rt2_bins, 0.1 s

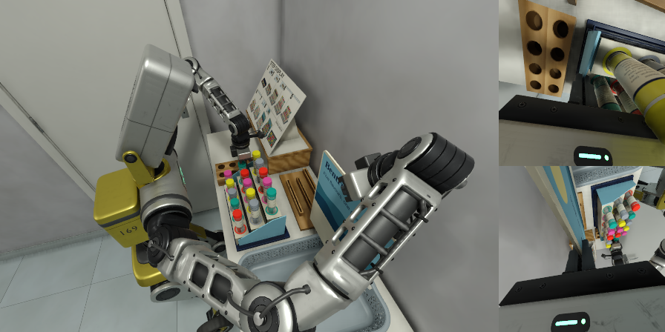R 449 -312 401, 8 51 -85, -99 15 -1, 4. L 348 115 134, 0 0 -100, -16 -99 0, 2. Base. Camera 157 -520 791, 23 67 -70, 92 -39 -8

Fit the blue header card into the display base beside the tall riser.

0 128 128 128 128 128 128 255 128 128 128 128 128 128 226 128 128 128
